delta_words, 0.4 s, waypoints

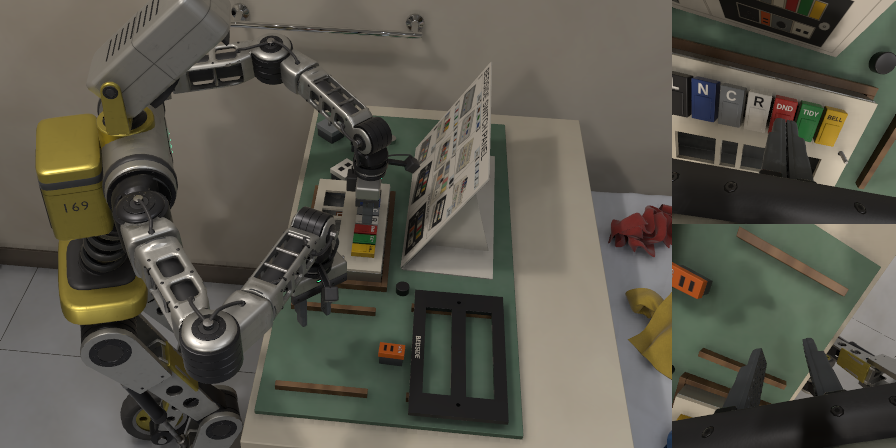R -30 1180 1060, 0 100 0, -83 0 -55, 40. L 76 1205 1350, -1 100 0, -10 -1 -99, 0. Base. Camera 1311, 1 67 74, 100 -1 0

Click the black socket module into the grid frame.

R right 0 L left 11 up 25 away 73 ccw 13 open 40
